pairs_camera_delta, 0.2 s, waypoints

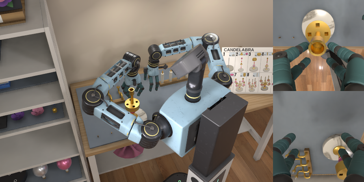R 85 -46 1677, -7 75 66, 28 65 -71, 88, tips 19 -52 131, 19 52 132, -19 51 131, -19 -52 132. L -19 10 1509, 2 73 68, 95 -22 20, 35, tips 18 25 131, 19 -25 131, -19 -25 131, -19 25 131. Base. Camera 1285, -3 -73 -68

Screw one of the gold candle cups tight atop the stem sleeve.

R: position x=+0 y=+0 z=+0 grip=+1 thumb thumb_x=+0 thumb_y=+0 thumb_z=+0 index index_x=+0 index_y=+1 index_z=+0 middle middle_x=+0 middle_y=+1 middle_z=+1 ring ring_x=+0 ring_y=+0 ring_z=+0 | L: position x=+12 y=-10 z=+9 rotation rx=-1.3 ry=-41.5 rz=-39.1 grip=-1 thumb thumb_x=+0 thumb_y=+0 thumb_z=+0 index index_x=+0 index_y=+0 index_z=+0 middle middle_x=+0 middle_y=+1 middle_z=+0 ring ring_x=+0 ring_y=-1 ring_z=-1 | base forward=+0 left=+0 turn_left=+0.0
